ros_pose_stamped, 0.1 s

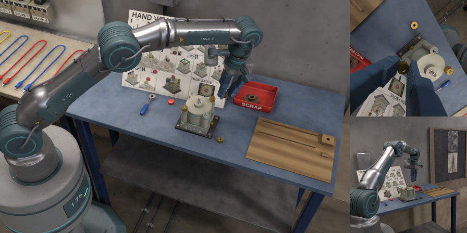R 554 400 152, -17 -11 -98, -82 -54 20, 18. Base. Camera 730 -508 1055, -24 62 -75, 94 35 -1
pose: {position: {x: 0.5539, y: 0.3996, z: 0.1519}, orientation: {x: 0.875, y: -0.474, z: -0.052, w: 0.089}}
gripper: {position: 0.0183}
base: {forward: 0.0000, left: 0.0000, turn_left: 0.000}

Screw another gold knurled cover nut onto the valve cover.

pose: {position: {x: 0.5356, y: 0.3631, z: 0.1647}, orientation: {x: 0.960, y: -0.261, z: -0.027, w: 0.102}}
gripper: {position: 0.0000}
